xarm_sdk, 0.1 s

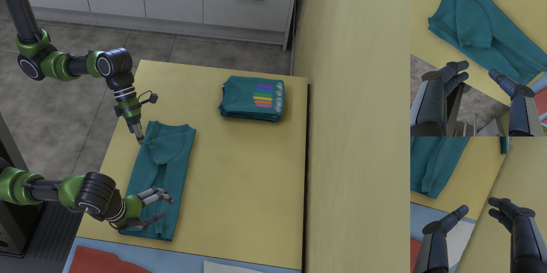R 566 -196 918, 63 55 -54, 29 47 83, 35, tips 0 -27 146, 12 25 147, -12 26 147. L 434 47 905, 9 1 -100, 51 -86 4, 35, tips 0 27 146, 12 -26 147, -12 -25 147. Base. Camera 777 -811 1994, -10 63 -77, 99 16 0
right.set_servo_cartesian([565.9, -195.6, 917.9, 123.0, 8.0, 136.3])
right.set_gripper_position(236)
right.move_thumb(0.0, -26.7, 145.5)
right.move_index(11.5, 25.4, 146.8)
right.move_middle(-11.5, 25.5, 146.7)
left.set_servo_cartesian([433.8, 47.2, 905.0, 177.8, -4.6, 31.0])
left.set_gripper_position(238)
left.move_thumb(0.0, 26.9, 145.7)
left.move_index(11.5, -25.6, 146.8)
left.move_middle(-11.5, -25.5, 146.7)
base.move(0.0, 0.0, 0.0)

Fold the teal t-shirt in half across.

right.set_servo_cartesian([574.2, -201.4, 912.2, 121.8, 1.8, 126.2])
right.set_gripper_position(237)
right.move_thumb(0.0, -26.1, 146.0)
right.move_index(11.5, 25.5, 146.8)
right.move_middle(-11.5, 25.7, 146.7)
left.set_servo_cartesian([433.9, 28.8, 899.5, 177.9, -5.2, 28.0])
left.move_thumb(0.0, 26.6, 145.2)
left.move_index(11.5, -25.7, 146.7)
left.move_middle(-11.5, -25.6, 146.6)
base.move(0.0, -0.1, 0.0)
